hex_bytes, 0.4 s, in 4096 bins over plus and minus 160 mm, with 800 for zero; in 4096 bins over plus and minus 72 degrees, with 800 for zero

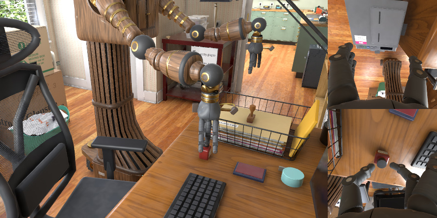R 155 488 813, -1 100 -3, -12 -3 -99, 35, tips 0 -27 145, 23 101 130, 0 25 147, -23 102 129. L 502 404 1440, 0 100 0, -45 0 -89, 126, tips 0 76 145, 23 -74 147, 0 -74 147, -23 -74 147. Camera 572, 0 42 91, 100 0 0

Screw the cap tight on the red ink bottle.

8027FC821803827330B90800800800800800800800800800800800800800800800800800800000800800800800800800800800800800800800
